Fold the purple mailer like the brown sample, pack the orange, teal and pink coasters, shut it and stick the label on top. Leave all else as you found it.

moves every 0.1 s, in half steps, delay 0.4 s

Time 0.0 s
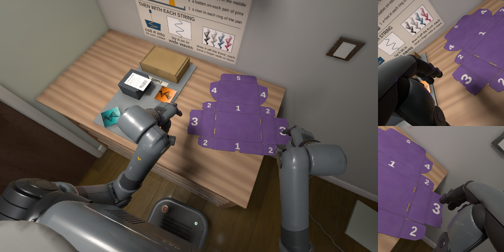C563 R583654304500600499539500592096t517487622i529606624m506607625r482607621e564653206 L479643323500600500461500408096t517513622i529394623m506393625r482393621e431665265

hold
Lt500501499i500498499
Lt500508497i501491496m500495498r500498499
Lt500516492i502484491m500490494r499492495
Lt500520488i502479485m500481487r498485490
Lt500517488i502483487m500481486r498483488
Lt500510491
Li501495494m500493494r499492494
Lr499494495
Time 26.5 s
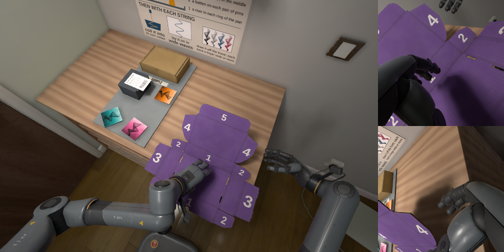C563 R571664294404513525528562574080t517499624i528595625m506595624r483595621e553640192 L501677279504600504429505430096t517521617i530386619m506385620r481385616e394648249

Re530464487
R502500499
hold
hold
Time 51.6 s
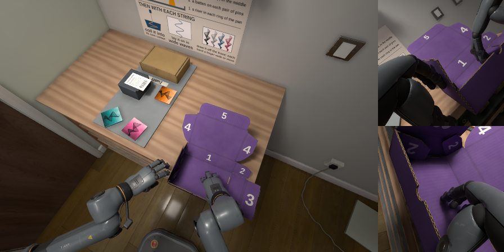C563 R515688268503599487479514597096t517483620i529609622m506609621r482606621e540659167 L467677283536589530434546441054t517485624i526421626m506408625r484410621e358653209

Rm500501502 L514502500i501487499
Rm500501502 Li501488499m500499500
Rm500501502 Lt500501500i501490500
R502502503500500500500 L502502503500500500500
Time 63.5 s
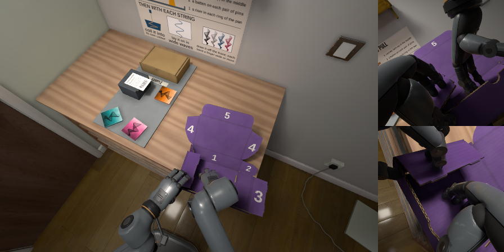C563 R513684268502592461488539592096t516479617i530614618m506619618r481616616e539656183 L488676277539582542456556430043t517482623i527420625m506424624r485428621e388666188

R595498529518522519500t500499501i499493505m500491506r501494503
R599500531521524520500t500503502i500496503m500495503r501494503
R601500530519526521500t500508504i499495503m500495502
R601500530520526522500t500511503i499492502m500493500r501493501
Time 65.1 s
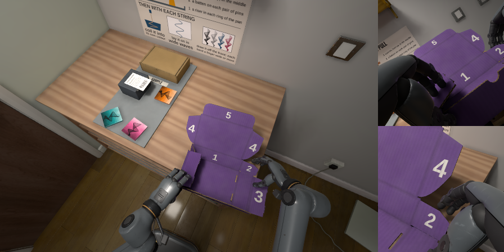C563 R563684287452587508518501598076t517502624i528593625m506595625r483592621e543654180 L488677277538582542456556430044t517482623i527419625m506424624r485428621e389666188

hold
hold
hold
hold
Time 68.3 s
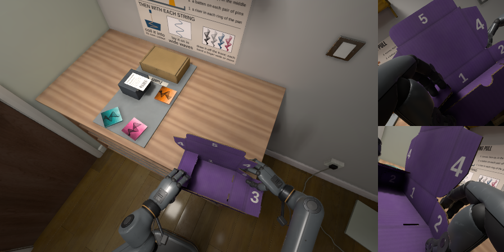C563 R554686284446579529462447575050t519519623i527585625m506586624r484586621e543653181 L487677277538583542455556430045t516484623i526421625m506424624r485428621e388666188

R496512498t495474498i500504500
Rt495473497
Rt495474497i500504500
Rt495474496
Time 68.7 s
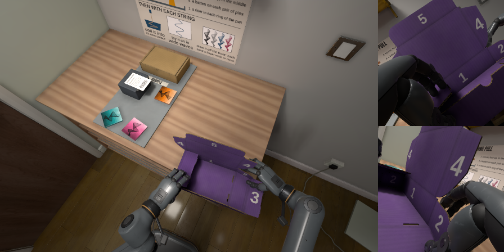C563 R554686284447580528461447575055t519516623i527587625m506588624r484588621e543653181 L487677277538583542455556430045t516484623i526421625m506424624r485428621e388666188

R498518497t498491500i500499500m500499500r500496500
Rt499504500i500494500m500497500r500494500
Rt500512500i499490500m500495500
Rt500511500
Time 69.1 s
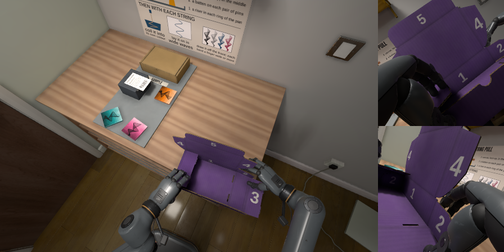C563 R554685284447580528461447575062t518510624i527588625m506588624r484588621e543653181 L487677277538582542455556430045t516484623i526421625m506424624r485428621e388666188

Rt499507500i500493500m500499500r500505500
Rt499500500i500497500m500501500
Rt499493500i500501500m500502500
Rt498491500i500502500m500502500
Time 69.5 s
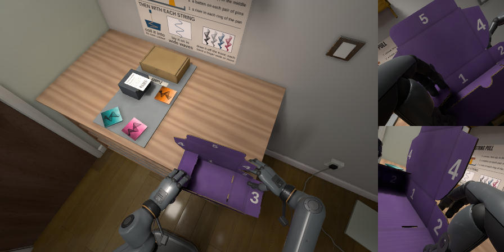C563 R554685284447580527460448576057t519512624i527587625m506586624r484583621e544653181 L488677277538582542455556430045t516484623i526421625m506424624r485428621e388666188

Rt498490500i500503500m500502500
Rt498489500m500502500
Ri500503500
Rt498489500
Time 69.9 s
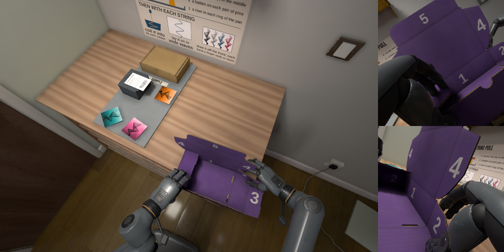C563 R554686284447580528461448576048t518520624i527583625m506585624r484588621e543653181 L488677277538582542455556430045t516484623i526421625m506424624r485428621e388666188

Rm500501500
Rt499496501i499493500m500492500r501486500
hold
Rt499495501
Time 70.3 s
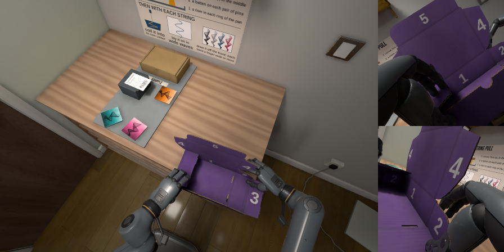C563 R554686284447580528461447575051t518518623i527585625m506587624r484588621e543653181 L488677277538582542455556430045t516484623i526421625m506424624r485428621e388666188

Rt499488500i500504500m500506500r499510499
Lt500498500
L501504504497502509500t500499500
Rt498496500i499493499m500494500r501489500 L497508507490506524500t500499500
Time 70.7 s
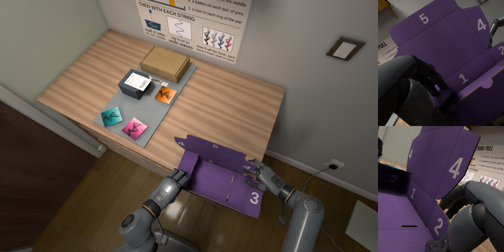C563 R554686284447580528461447575048t518518623i527584625m506582625r485578622e543653181 L488677277538582542455556430045t517484623i526421625m506424624r485428621e388666188

L497512509487508534500t500501500
Rr501488500 L497514509485508535500t500500501i500501500r500497500
Rt498492500i500501500m500501500r500499500 L499514508484508536500t500498500m500500501r500499500e511498572
Rt498489500i500505500m500508500r499514500 L499512508485510537500t500492499i500503500m500501500
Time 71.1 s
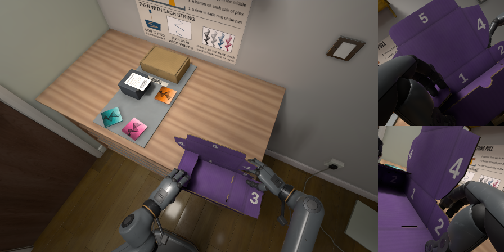C563 R553686284447580528461447575053t519517623i527587625m506587625r484587621e543653181 L488677277536584541454554430044t517483623i526421625m506424624r485428621e388666190

L494512509487516531500t500493499
L489512508489524522500t500498500i500501500m500499500r500498501
Rt498496501i499492500m500493500r501489500 L483514507491530516500t499506500i500495500m500495500r499492501
L479514508492534513500t499503500i500499500m500500501r500496501
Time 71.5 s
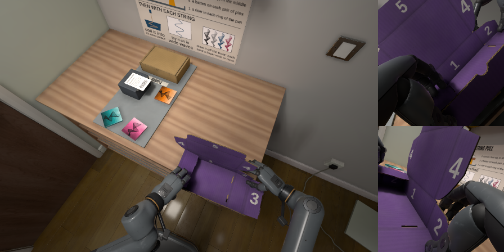C563 R553686284447580528461447575048t519517623i527583624m506580625r485574621e543653181 L486679278517594530439534429045t517484624i526422625m506424624r485427621e389666205

L480514509491536511500t499508500i501494500m500495500r499490501
Rt498489500i500504500m500504500r500503500 L484514511490536510500t500502500i500499500m500500501r499493501
Rm500508500r499513500 L488514514487536509500t500504500i500496500m500497500r499489501
L491512516486536508500t500501500i500499500m500499500r499493501
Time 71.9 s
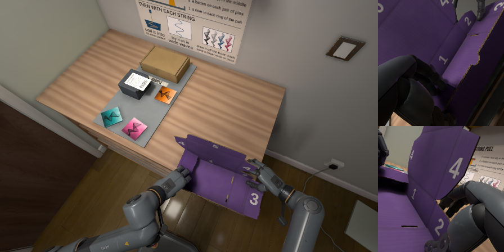C563 R553686284447580528461447575053t519517623i527586625m506586625r484586621e543653181 L485679278504597524423518439044t518482624i526423625m506421624r485426620e388664216

Rt498497500i499493500m500495500r501493499 L494510516486534508500
Rt498491500i500501500m500501500r500503499 L497506517486534508500t500499500i500501500r500497500
L499506516489532508500t500497500r500505500
Rt497497500i500495500m500495500r501494500 L500504514490532507500t500491500i500504500m500502501r501508499
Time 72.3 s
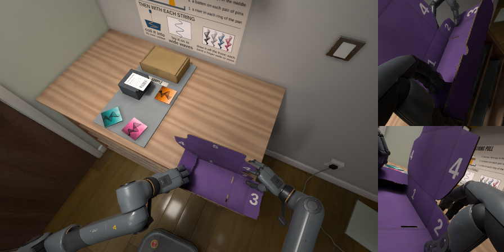C563 R553686284447580528461447575052t519516624i527586625m506584625r484580622e543653181 L481679280504598518408511462053t517488624i527419625m506417625r484416621e381660226

Rt497490501i500501500m500502500r500504500 L501504512492530506500t500491499i500504499m500503500r501510500
L502506510495526506500t500495500i500503500m500502500r500501500
Rt497497500i499494499m500496499r501493500 L504506509495524506500r500501500
Rt497493500i500498500m500497500r501492500 L506508508495524506500t500497500i500503500m500503500r500501500
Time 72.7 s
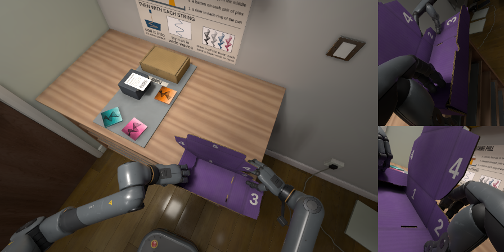C563 R553686284447580528461447575054t520516623i527586625m506585625r484585621e543653181 L481680282503600509401504486054t517488624i527418625m506416624r484412621e379654236

Rt497497500i499493500m500493500 L506506508495526506500r500501500
Rr500495499 L504506509496526508500r500501500
L504506509496526508500r500501500
Rt497490500i501505500m500506500r500504500 L506506508495524506500
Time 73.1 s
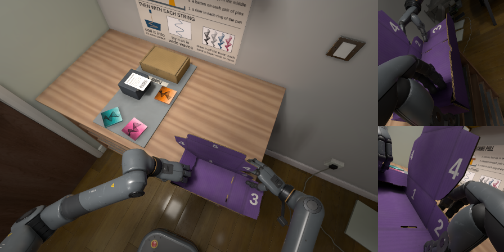C563 R553686284447580528460447575053t519516624i527585625m506585625r484585621e543653181 L481679284500600505400500507044t517481623i526422625m506418624r484418621e381649244

Rm500509500r499514500 L505506507496518505500
Lr500501500
Rt497493500i500498500m500498500r500497500
Rt497490500i500501500m500502500r500503500 L501504502
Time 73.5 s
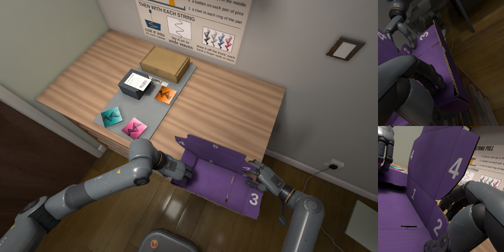C563 R553686284447580528461448575048t520516624i527582625m506579625r485574621e543653181 L482680285497600503404496526039t517478623i526425624m506420624r484419621e386645250

Lr500501500
Rt497498500i499493500m500493500r501491500 L504508502502500506500
Rt497490500i500501500m500501500r500502500 L507512503505500511500
Rt497495500i500497500m500498500r500499500 L508516504506502515500r500501500
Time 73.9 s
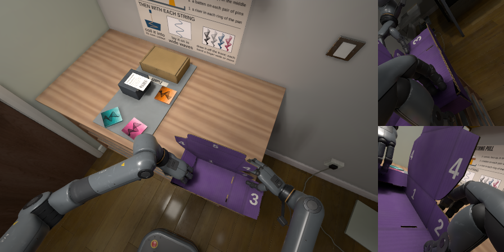C563 R553686284447580528461447575054t520516624i527586625m506586625r484586621e543653181 L482680285495600502406494534038t517477623i526424624m506421624r484420621e388644252

Rt497498500i499494500m500496500r501493499 L507516503507502517500
L507516503507500517500r500501500
L506518501506500515500r500501500
Rt497490500i500505499m500508499r499508500 L506518501506500515500t500497499i500503500m500503500
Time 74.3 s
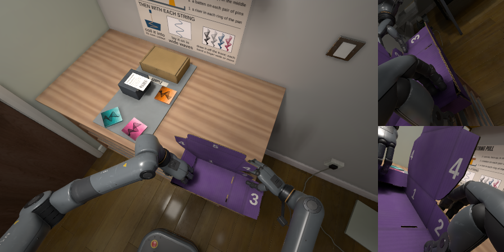C563 R553686284447580528460447575051t519516624i527584625m506582625r484580621e543653181 L483680285491600504407491534038t517477623i526425624m506421624r485421621e389643253

Rr499514500 L503516500507500517500r500501500
L503514500508500519500t500497500i500503500m500503500
Rt497497500i499493500m500493500r501491500 L503514500506500515500t500498500i500503500m500503500r500501500
Rt497490500i500501500m500501500r500502500 L501510502505500511500t500498500
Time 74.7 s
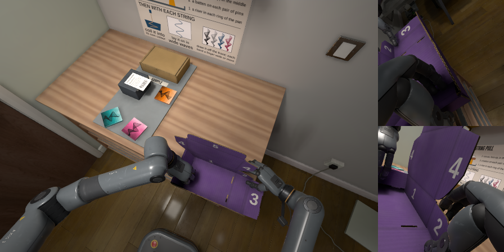C563 R553686284447580528461448576047t520517623i527582625m506579625r485574621e543653181 L484683286480598508409478535038t517477623i526425624m506421624r485422621e394642256

Rt498494500i500497500m500498500r500499500 L501508502503500508500t500497500r500501500
Rt497497500i499494500m500495500r501493500 Lt500496499i500502500m500502500r500501500
Lt500494499i500503500m500502500r500502500
Lt501493499i500503500m500502500
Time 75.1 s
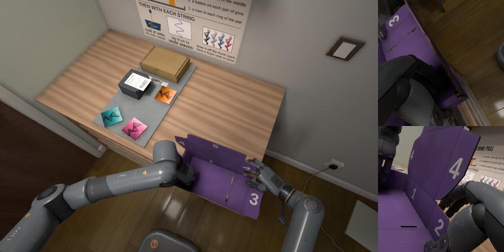C563 R553686284447580528461447575054t519516623i527586624m506587624r484585621e543653181 L484685286468594512412466534033t517475623i526427624m506424624r485422621e398640258

Rt497490501i501505500m500505500r500504500 Lt501493499i500504500m500502500
Rm500509500r499515500 Lt501492499m500503500r500502499
Lt501491498i500505499m500504499
Rt498498500i499493500m500494500r501494499 L500502503t501489498i500506499r500502500
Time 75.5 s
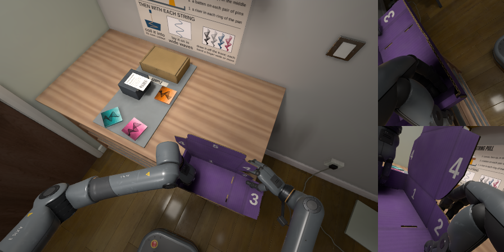C563 R553686284447580528461448575049t519516623i527582625m506580625r485576621e543653181 L483686286465593513414462533030t517474623i526429624m506426624r485424621e399640258

Rt498490500i500501500m500501500r500503499 Lt501489498i500507499m500505499r500501500
Rt498498500i499493500m500495500r500495500 L498504504t501488498r500501500
Rm500496500r501493500 L495504503t501489497i499508498r500502500
L493504505
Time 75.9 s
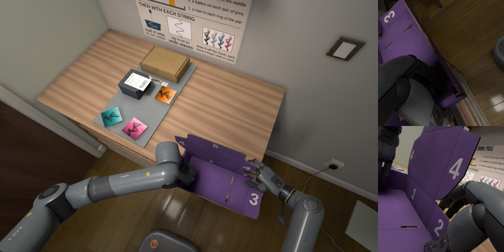C563 R553686284447580528461447575054t519516624i527586625m506586625r484585622e543653181 L483686286465593513414462533028t517473623i526430624m506427625r485426621e399640258

Rt497493500i500501500m500499500r500496500
Rt497489500i501505500m500508500r499513500 L496504505
Lm500506498r500502500
hold
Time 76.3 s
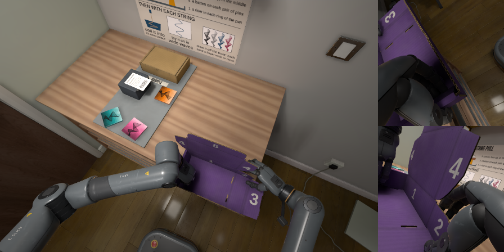C563 R553686284447580528461447575049t520517624i527583625m506582625r484581621e543653181 L483686286465593513413463534026t517471623i526430625m506426625r485427621e399640258

Rt497497500i499493500m500493500r501488499
Rt497490500i500501500m500499500r501493500
Rt497497500i499492500m500492500r501487500 Lt501489497i499509498m500506498r500502500
L498504501t502482495i499514497m500509498r500503499
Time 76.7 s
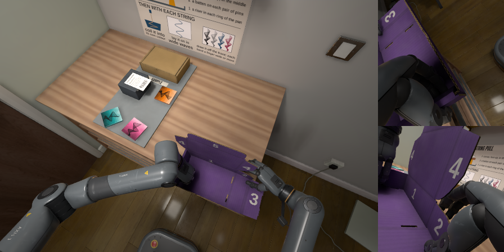C563 R553686284447580528461447575053t520517623i527586625m506585625r484585621e543653181 L483686286465593513413463534025t517470622i526430624m506427625r485429621e399640258

L498508501t502481494
Rt497490501i500505500m500508500r499510500 Lt502480493i499515496m500509497r500503499
Rr499515500 Lt502479493i499515496m500508498r500502500
Lt503479492m500507498r500502500
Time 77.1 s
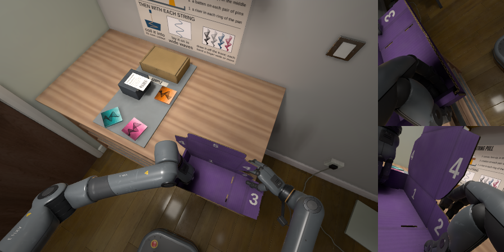C563 R553686284447580528461447575051t520517623i527585625m506583625r485578621e543653181 L483686286465593513413463533024t517469622i526430624m506427624r485430621e399640258

Rt498498500i499493500m500493500r501491499 Lt503479492i499514495r500502500
Rt498490500i500501500m500501500r500502500 Lt503478491i499514495m500505499r500502500
Rt498498500i499493500m500494500r500496500 Lt503479491i499513495m500505499r500502500
Rm500495500r501493500 Lt503477490i499514495m500505499r500502500
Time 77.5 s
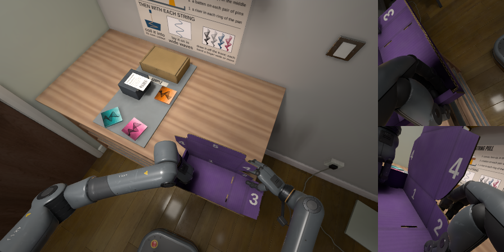C563 R553686284447580528461447575053t519516624i527585625m506585625r484582622e543653181 L482687287465593513413462533013t517465621i525436624m506434623r486433620e398640258

Lt503476489i499515495m500506499r500502500
Lt504474488m500506498r500502500
Rt498490500i500505499m500509499r499513500 Lt504473487i499516494m500507498r500503500
Lt504472487i499517494
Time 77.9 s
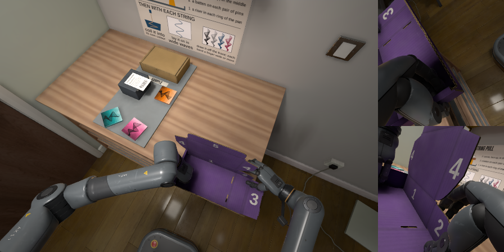C563 R553686284447580528460448575052t519516624i527585625m506584625r484583622e543653181 L481687287464593513414462533007t517462621i525439623m506438622r486435620e398640258

Lr500503500
Rt498498500i499493500m500493500r501489499 Lm500507497
Rt498491500i500501500m500501500r500501499
Rt498498500i499492500m500494500r500495500 Lr500503499
